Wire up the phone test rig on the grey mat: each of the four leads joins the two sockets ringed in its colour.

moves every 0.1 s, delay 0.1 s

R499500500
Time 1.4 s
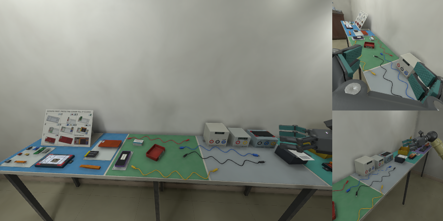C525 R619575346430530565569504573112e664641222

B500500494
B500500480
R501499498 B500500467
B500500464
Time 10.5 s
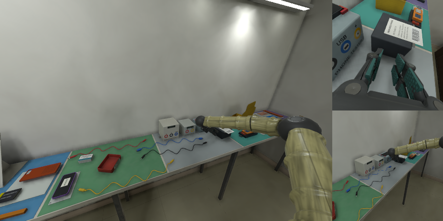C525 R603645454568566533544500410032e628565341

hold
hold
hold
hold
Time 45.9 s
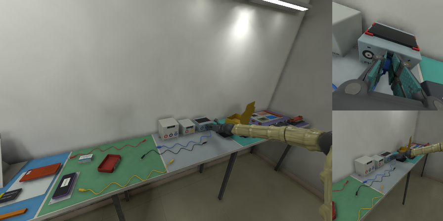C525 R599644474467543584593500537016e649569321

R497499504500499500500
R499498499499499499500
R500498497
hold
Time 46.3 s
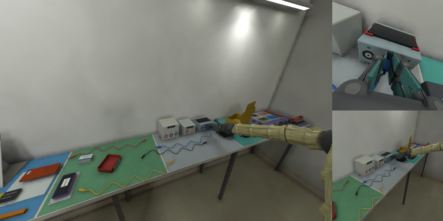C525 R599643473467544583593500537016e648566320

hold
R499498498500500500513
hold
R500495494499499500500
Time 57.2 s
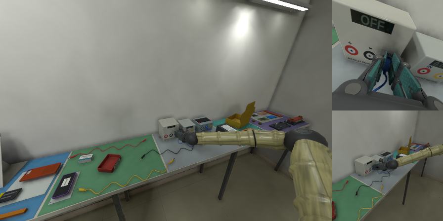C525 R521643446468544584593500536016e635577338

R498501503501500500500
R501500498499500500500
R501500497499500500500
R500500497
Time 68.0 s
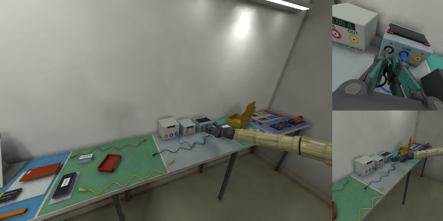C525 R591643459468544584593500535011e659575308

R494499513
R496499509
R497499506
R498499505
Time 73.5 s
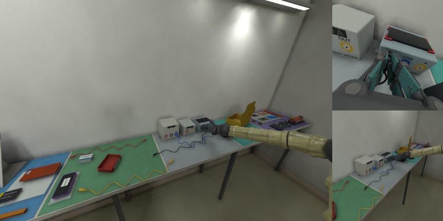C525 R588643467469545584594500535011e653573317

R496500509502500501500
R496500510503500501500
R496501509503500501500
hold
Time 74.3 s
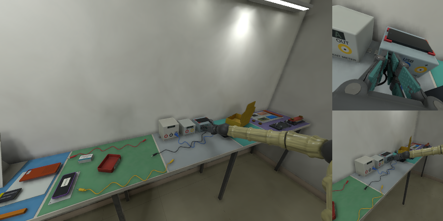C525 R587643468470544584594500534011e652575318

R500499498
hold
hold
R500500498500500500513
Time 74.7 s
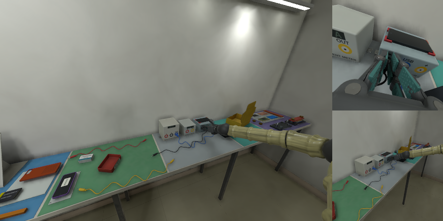C525 R587643468470545584594500534011e652574318

R500499498
R502496494499500500500
R501491491498499499503
R497489485496497498500e500474495
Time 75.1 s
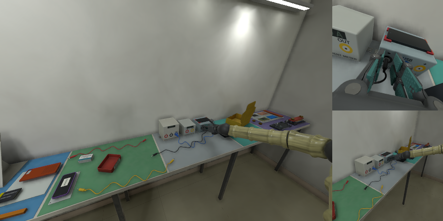C525 R588642467470545584594500534025e653574317

R493487481496495498500e500468492
R491488480496494498500e497465494
R486492483496493497500e490462501
R480496486497491497500
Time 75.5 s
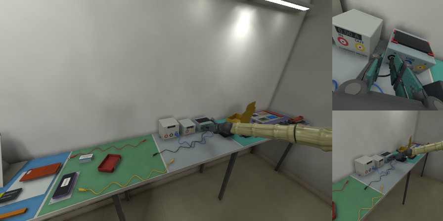C525 R585637459465550579591499541025e653562314

R478498488497491498503
R479496488498491498500e456434519
R479495487498491497500e456443517
R470497483497486497500e453451518
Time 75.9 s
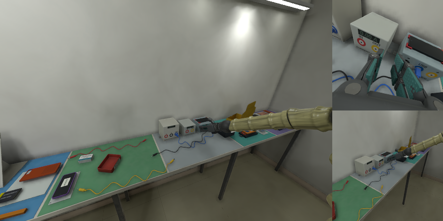C525 R577636454456554572585498553028e641540319

R457498478496481496500e451457519
R447501474495477495500e448463521
R443501472495475496503e446469522
R441503471495473497500e448478522
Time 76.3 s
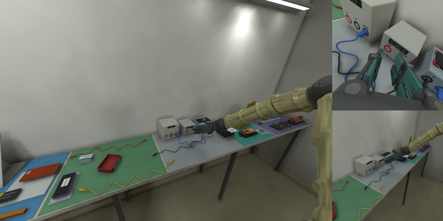C525 R559635444441560555566497575028e623522326

R440505472496473498500e454488522
R440507471497473500500e461496522
R440508471498473502500
R440509471498473503500
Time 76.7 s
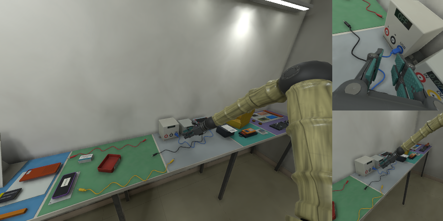C525 R534637432426563526533500594031e604515335

R441510471498474504500
R442512471499474506500
R442513471499474508500
R444514473499474508500
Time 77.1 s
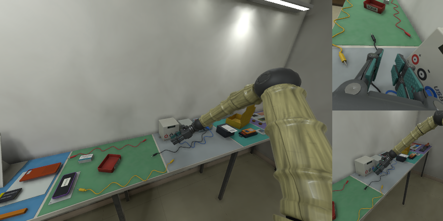C525 R509641421418558495495502600031e591520345

R444514473499474508500
R449512475499477508500
R457510478499481507500
R469508484499486505500
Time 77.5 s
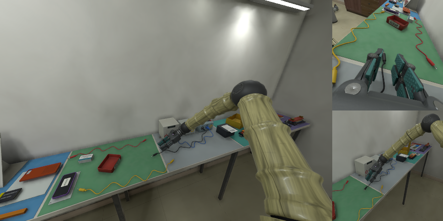C525 R485647409420547462457501591031e575535358

R480505489499491503500
R490502494500496502500
hold
R500500499500500500500
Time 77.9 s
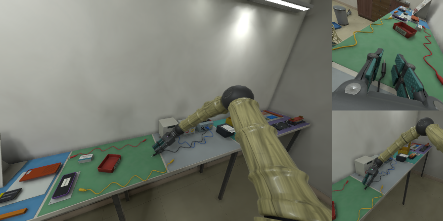C525 R480649406422545455450500587031e571538360

hold
R499500500
hold
hold
R500500501
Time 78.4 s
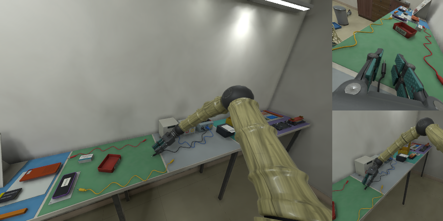C525 R480649406422545455450500587031e571538360

hold
R500500500
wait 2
R499502499500500500495
R499505498500500500492
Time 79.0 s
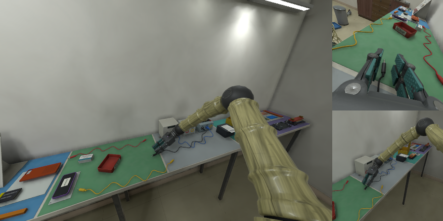C525 R480649406422545455450500587031e571538360

R498509498
R498511499
R499510500
R500507500
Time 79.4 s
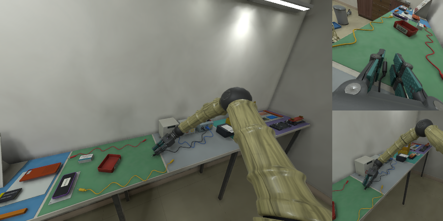C525 R479652406422545455450500587023e570540361

hold
hold
R500501500500500500477
hold
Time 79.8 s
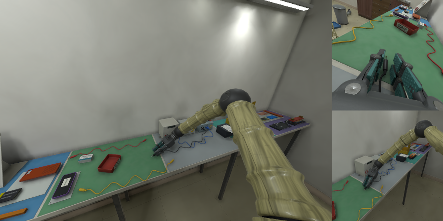C525 R479654406422545455450500587023e570542362

hold
hold
hold
hold
R499495500
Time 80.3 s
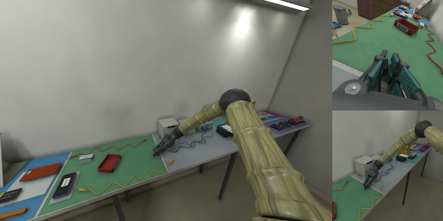C525 R479654406422544455450500587011e570542362

R500489500
R503481501501505498500
R508477503501510497500
R513478506501516495500
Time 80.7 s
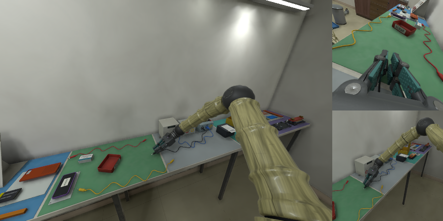C525 R480648406421546460454500589011e572538360

R516484508500522493500
R517489509500524492500
R518490509501524492500
R518491509502525493500e519473478
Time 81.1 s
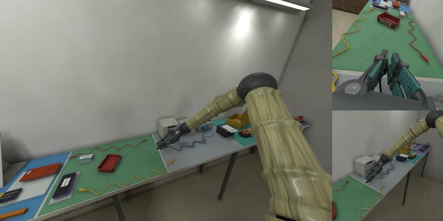C525 R487642410417555485485503599011e580525351

R518493509502525494500
R519495509501525495500
R519496509501525497500
R517498508502521498500
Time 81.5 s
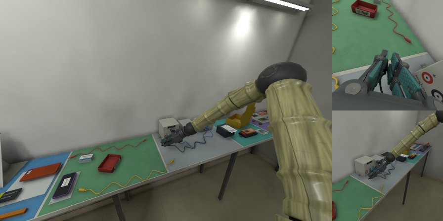C525 R495640414423561517522501598011e590516343

R514499506502517499500e544520490
R511500506502515500500e551534492
R509501504502514501500
R509501503502512501500
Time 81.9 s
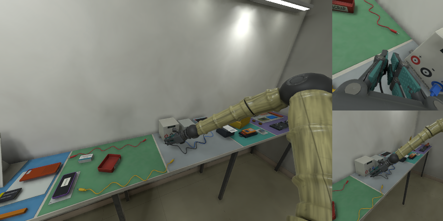C525 R501639417431562538546498589011e610524338

R510501504502511502500
R510501505502511502500e542561491
R510501505502513502500e533553491
R512501505503516503500e526550492
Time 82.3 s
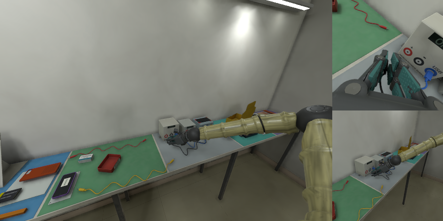C525 R505640418437560550561497579011e632550334

R514502506505518504500e520545493
R516504508506520505500e512537496
R516505508506522506500e508533498
R515504507506522506500
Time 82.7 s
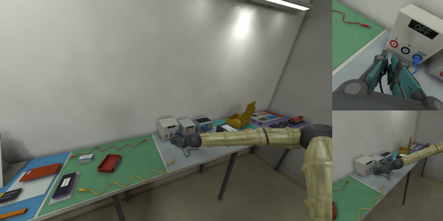C525 R512642421451553570581497559011e640568331

R514504505505519505500
R510503504504514503500
R505502502502509502500
R502501501501505501500
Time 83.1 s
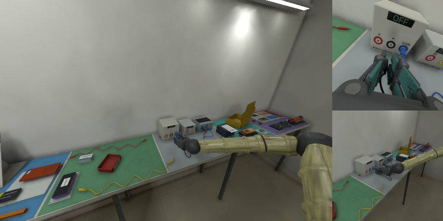C525 R517643423467545583593499537011e641578331

hold
hold
hold
hold
R497499503
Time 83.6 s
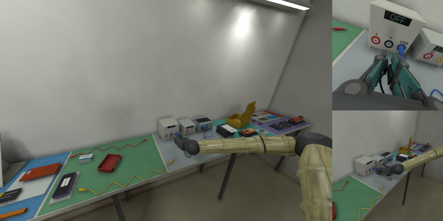C525 R518643424470545584594500534011e641579332

R495500508500501500500
R493500514500503500500
R490500519501503500500
R490500520501503500500
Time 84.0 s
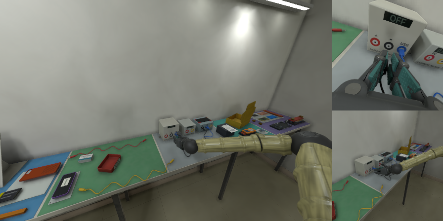C525 R516643427471545585595500532011e638579335

R492500517500503500500
R494499513
R495499509
R497499507
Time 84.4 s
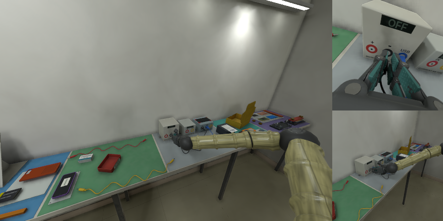C525 R513643435474545586596500529011e632578340

R498500506
R498500505
R497499503
R498499502
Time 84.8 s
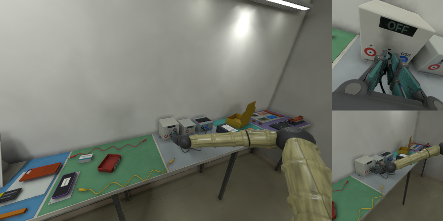C525 R512643438474545586596500529011e630578342

R499499502
hold
hold
hold
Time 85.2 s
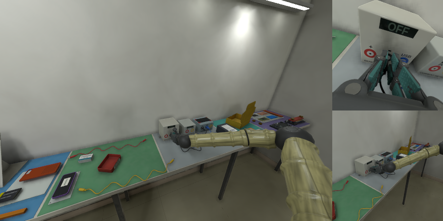C525 R512643439474545586596500529011e630578342

R498500504
R497500507
R496500509501500500500
R496500508502500501500
R496500509
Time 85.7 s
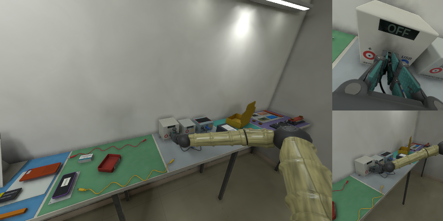C525 R511643441474545586596500529011e628578343

R496501510503500501500
R496501509
R496501508
R498500503500500500500
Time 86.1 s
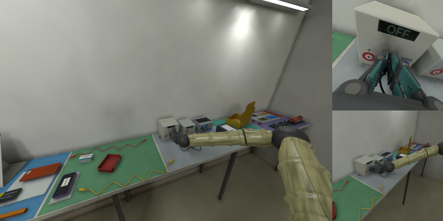C525 R510643442474543586596500529011e628579344

R500500498499500500500
R500500497
R500500497500500500500
hold
